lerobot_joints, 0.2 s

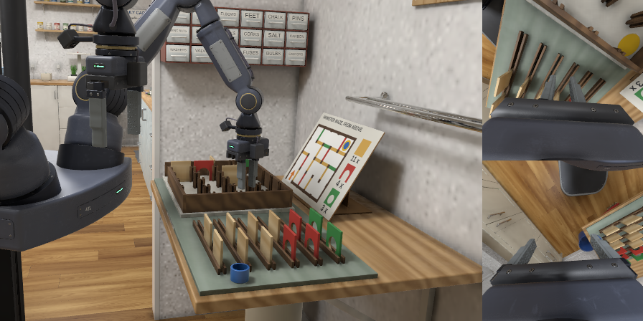R joints -14 -3 -4 118 -21 70 18, 321 -230 1124, 0 0 -100, 0 100 0, 110. L joints -6 37 -24 108 -10 33 -41, 433 289 912, 0 0 -100, 60 80 0, 27. Torso joints 586. Base. Camera 676 -943 1265, -20 95 -22, 98 22 4
{"right_j1.pos": -14.0, "right_j2.pos": -3.4, "right_j3.pos": -3.8, "right_j4.pos": 118.0, "right_j5.pos": -21.3, "right_j6.pos": 70.5, "right_j7.pos": 18.3, "right_grip.pos": 100, "left_j1.pos": -6.0, "left_j2.pos": 37.0, "left_j3.pos": -24.0, "left_j4.pos": 108.3, "left_j5.pos": -10.1, "left_j6.pos": 32.7, "left_j7.pos": -41.3, "left_grip.pos": 24, "t1.pos": 586.2, "forward.pos": 0.0, "left.pos": 0.0, "turn_left.pos": 0.0}

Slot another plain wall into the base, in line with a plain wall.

{"right_j1.pos": -14.0, "right_j2.pos": -3.4, "right_j3.pos": -3.8, "right_j4.pos": 118.0, "right_j5.pos": -21.3, "right_j6.pos": 70.5, "right_j7.pos": 18.2, "right_grip.pos": 100, "left_j1.pos": -10.7, "left_j2.pos": 40.1, "left_j3.pos": -21.0, "left_j4.pos": 106.0, "left_j5.pos": -11.9, "left_j6.pos": 34.2, "left_j7.pos": -41.8, "left_grip.pos": 24, "t1.pos": 586.2, "forward.pos": -0.3, "left.pos": 0.0, "turn_left.pos": 0.0}
